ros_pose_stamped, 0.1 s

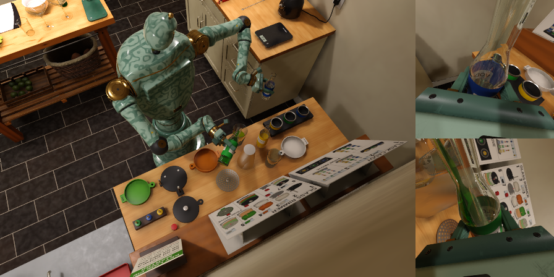R 560 46 171, 100 3 -6, 6 -11 99, 57. L 409 507 142, 70 62 -34, 66 -75 -2, 57. Base. Camera 895 -412 1444, -33 29 -90, 66 76 0
right_pose: {position: {x: 0.5595, y: 0.0459, z: 0.1715}, orientation: {x: 0.535, y: 0.493, z: 0.519, w: 0.448}}
right_gripper: {position: 0.0571}
left_pose: {position: {x: 0.4092, y: 0.5074, z: 0.1418}, orientation: {x: -0.769, y: -0.283, z: -0.534, w: 0.207}}
left_gripper: {position: 0.0569}
base: {forward: 0.0000, left: 0.0000, turn_left: 0.000}

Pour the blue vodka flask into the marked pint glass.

right_pose: {position: {x: 0.5587, y: 0.0465, z: 0.1695}, orientation: {x: 0.540, y: 0.489, z: 0.523, w: 0.443}}
right_gripper: {position: 0.0468}
left_pose: {position: {x: 0.4087, y: 0.5072, z: 0.1428}, orientation: {x: -0.769, y: -0.283, z: -0.534, w: 0.207}}
left_gripper: {position: 0.0466}
base: {forward: -0.0001, left: 0.0001, turn_left: 0.000}
